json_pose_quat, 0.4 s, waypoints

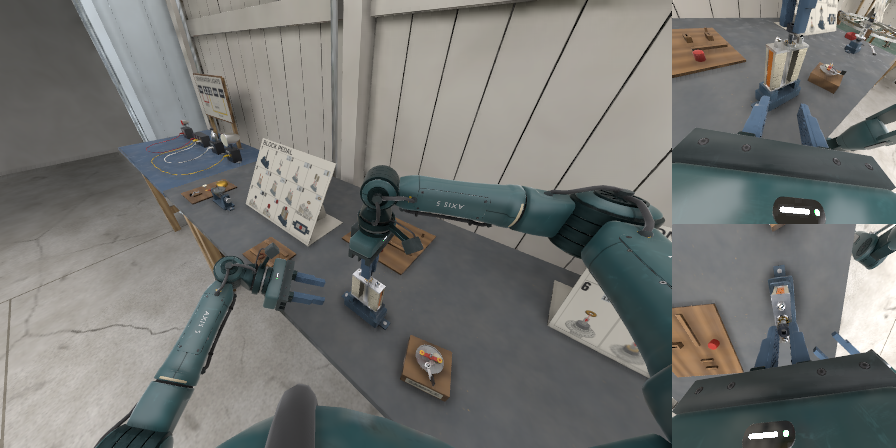R 444 -135 159, 0 0 -100, -71 70 0, 16. L 452 -20 91, -12 -93 -34, -99 14 -2, 40. Base. Camera 115 -12 549, 79 -11 -60, -14 -99 0
{"right": {"position": [0.444, -0.135, 0.159], "rotation": [0.001, -0.387, 0.922, 0.002], "gripper": 0.016}, "left": {"position": [0.452, -0.020, 0.091], "rotation": [0.428, 0.532, -0.620, 0.386], "gripper": 0.040}, "base": [0.000, 0.000, 0.000]}

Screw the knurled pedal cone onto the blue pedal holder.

{"right": {"position": [0.444, -0.137, 0.155], "gripper": 0.000}, "left": {"position": [0.451, -0.021, 0.091]}, "base": [0.001, 0.000, 0.000]}
